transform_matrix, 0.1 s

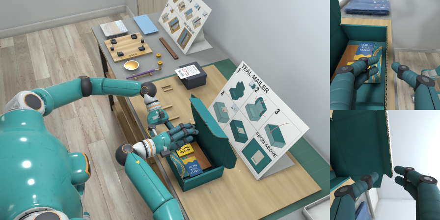R 543 -56 283, 99 6 -15, 15 -8 99, 31, tips 0 -22 145, 12 26 147, -12 27 147. L 504 58 108, 0 -81 -58, -100 0 -1, 25, tips 0 22 146, 12 -21 147, -12 -20 146. Base. Camera 211 -592 1091, 27 62 -74, 92 -40 0
right matrix: -0.043 0.152 0.987 0.543 0.995 -0.078 0.056 -0.056 0.085 0.985 -0.147 0.283; gripper: 0.031; thumb: 0.000 -0.022 0.145; index: 0.012 0.026 0.147; middle: -0.012 0.027 0.147
left matrix: -0.009 -1.000 0.002 0.504 -0.582 0.004 -0.813 0.058 0.813 -0.009 -0.582 0.108; gripper: 0.025; thumb: 0.000 0.022 0.146; index: 0.012 -0.021 0.147; middle: -0.012 -0.020 0.146
base: 0.000 0.000 0.000

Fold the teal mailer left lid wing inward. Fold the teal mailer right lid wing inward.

right matrix: -0.043 0.294 0.955 0.535 0.988 -0.131 0.085 -0.064 0.150 0.947 -0.285 0.293; gripper: 0.015; thumb: 0.000 -0.008 0.140; index: 0.012 0.018 0.144; middle: -0.012 0.018 0.144
left matrix: -0.016 -0.998 0.059 0.523 -0.629 -0.036 -0.776 0.087 0.777 -0.050 -0.627 0.135; thumb: 0.000 0.022 0.145; index: 0.012 -0.021 0.146
